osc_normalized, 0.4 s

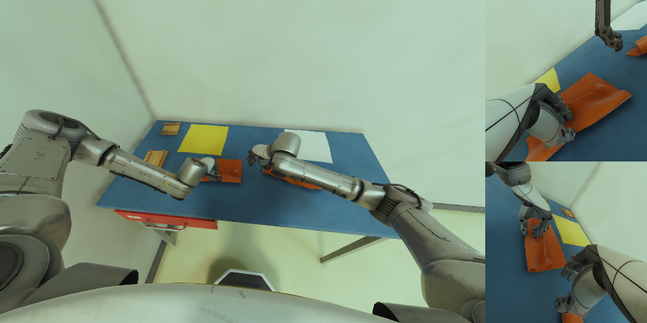R 588 -6 215, 1 0 -100, 67 74 1, 40, tips 14 23 134, 25 79 135, 7 79 136, -11 79 131. L 555 193 159, 5 -1 -100, -100 -1 -5, 14, tips 16 -36 134, 25 -65 135, 6 -67 135, -11 -66 131. Base. Head 6 50. Camera 132 9 795, 64 7 -77, 11 -99 0

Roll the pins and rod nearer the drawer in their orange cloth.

[0.000, 0.000, 0.000, 0.000, 0.000, 0.000, 0.23, 0.000, 0.000, 0.000, 0.000, 0.000, 0.000, 0.000, 0.000, 0.000, 0.000, 0.000, 0.000, 0.000, 0.000, -0.002, 0.000, 0.000, 0.000, 0.72, 0.000, 0.000, 0.000, -0.003, -0.007, 0.002, 0.000, 0.010, -0.004, 0.000, 0.000, 0.000, 0.000, 0.000, 0.000, 0.000, 0.000]
